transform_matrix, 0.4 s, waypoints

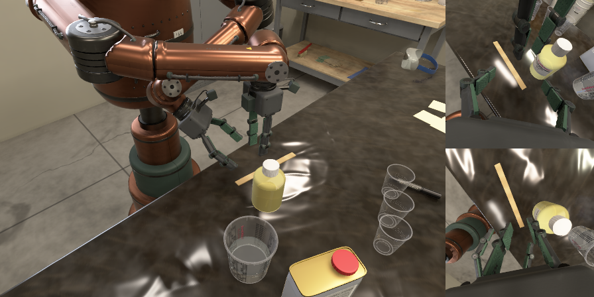R 595 18 142, 0 0 -100, 97 -23 0, 40. L 544 -20 102, 57 46 -69, 63 -77 1, 116. Camera 1006 -470 673, -57 49 -66, 66 75 -1
right matrix: 0.229 0.973 0.000 0.595 0.973 -0.229 -0.003 0.018 -0.003 0.001 -1.000 0.142; gripper: 0.040
left matrix: 0.528 0.633 0.567 0.544 0.437 -0.775 0.458 -0.020 0.728 0.006 -0.685 0.102; gripper: 0.116

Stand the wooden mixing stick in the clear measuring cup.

right matrix: 0.137 0.991 -0.003 0.585 0.991 -0.137 -0.001 0.033 -0.002 -0.003 -1.000 0.079
left matrix: 0.617 0.645 0.451 0.471 0.519 -0.764 0.384 0.022 0.592 -0.003 -0.806 0.101
